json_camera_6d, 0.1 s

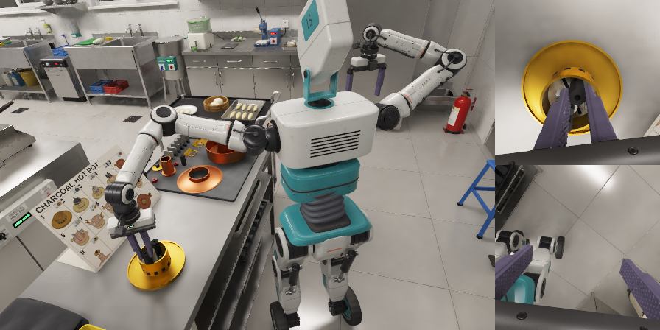R 508 -307 1301, 8 82 57, 97 -19 13, 128. L -335 290 970, 8 82 57, -96 22 -17, 22. Base. Camera 859, -8 -82 -57
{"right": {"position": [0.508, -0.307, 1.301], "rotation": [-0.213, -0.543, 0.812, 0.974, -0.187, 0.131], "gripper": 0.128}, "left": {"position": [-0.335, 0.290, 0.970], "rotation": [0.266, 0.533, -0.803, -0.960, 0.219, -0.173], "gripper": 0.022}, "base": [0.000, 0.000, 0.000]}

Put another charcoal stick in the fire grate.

{"right": {"position": [0.508, -0.307, 1.301], "rotation": [-0.213, -0.543, 0.812, 0.974, -0.187, 0.131], "gripper": 0.128}, "left": {"position": [-0.334, 0.295, 0.973], "rotation": [0.266, 0.533, -0.803, -0.960, 0.219, -0.173], "gripper": 0.000}, "base": [0.000, 0.000, 0.000]}
